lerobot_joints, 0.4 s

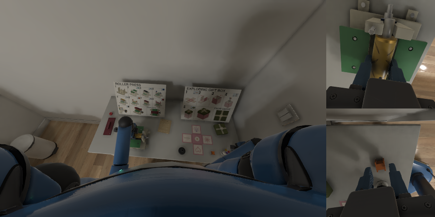R joints 67 -2 98 0 -96 21, 214 -533 45, 0 1 -100, -100 -3 0, 34. L joints -4 -9 113 0 -103 -94, 377 195 85, 0 0 -100, -99 15 0, 35. Torso joints 770. Base. Camera 100 -4 882, 53 -3 -85, -6 -100 0
{"right_j1.pos": 67.4, "right_j2.pos": -1.8, "right_j3.pos": 98.0, "right_j4.pos": 0.1, "right_j5.pos": -96.5, "right_j6.pos": 20.7, "right_grip.pos": 36, "left_j1.pos": -4.1, "left_j2.pos": -9.2, "left_j3.pos": 112.7, "left_j4.pos": -0.1, "left_j5.pos": -103.4, "left_j6.pos": -94.4, "left_grip.pos": 38, "t1.pos": 770.3, "forward.pos": 0.0, "left.pos": 0.0, "turn_left.pos": 0.0}

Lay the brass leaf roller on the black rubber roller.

{"right_j1.pos": 67.3, "right_j2.pos": -1.7, "right_j3.pos": 93.9, "right_j4.pos": 0.2, "right_j5.pos": -92.4, "right_j6.pos": 20.8, "right_grip.pos": 36, "left_j1.pos": -4.1, "left_j2.pos": -9.2, "left_j3.pos": 113.0, "left_j4.pos": -0.1, "left_j5.pos": -103.7, "left_j6.pos": -94.4, "left_grip.pos": 27, "t1.pos": 770.5, "forward.pos": 0.2, "left.pos": -0.1, "turn_left.pos": 0.0}
